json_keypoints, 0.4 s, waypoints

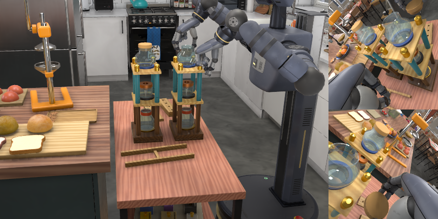R 481 22 342, 0 0 -100, 100 2 0, 46, tips 15 14 124, 24 77 126, 6 73 125, -10 41 56, -22 41 51. L 468 319 322, 0 0 -100, -76 65 0, 0, tips 13 -39 125, 18 -50 125, 6 -43 73, -10 -40 65, -21 -39 59. Base. Camera 865 1621 699, -17 -92 -36, -98 18 0
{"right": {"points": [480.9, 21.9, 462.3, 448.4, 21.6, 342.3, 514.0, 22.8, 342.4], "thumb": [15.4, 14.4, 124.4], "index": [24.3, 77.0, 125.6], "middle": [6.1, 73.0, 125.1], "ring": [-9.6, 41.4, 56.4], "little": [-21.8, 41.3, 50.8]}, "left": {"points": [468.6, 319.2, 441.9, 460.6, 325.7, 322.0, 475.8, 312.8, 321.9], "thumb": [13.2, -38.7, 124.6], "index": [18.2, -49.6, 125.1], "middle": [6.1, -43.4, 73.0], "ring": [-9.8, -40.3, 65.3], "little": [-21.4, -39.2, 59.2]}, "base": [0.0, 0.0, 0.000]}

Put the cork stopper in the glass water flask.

{"right": {"points": [489.8, 78.4, 536.7, 465.2, 77.8, 416.5, 516.1, 78.4, 416.9], "thumb": [16.8, 31.2, 122.4], "index": [22.8, 67.8, 124.2], "middle": [6.2, 65.7, 123.2], "ring": [-10.1, 42.4, 55.9], "little": [-21.6, 41.8, 50.8]}, "left": {"points": [468.6, 319.4, 442.0, 460.6, 325.9, 322.0, 475.8, 313.0, 322.0], "thumb": [14.8, -42.4, 124.1], "index": [17.0, -51.8, 125.6], "middle": [6.1, -43.4, 72.9], "ring": [-9.7, -40.4, 64.5], "little": [-20.4, -39.3, 58.6]}}
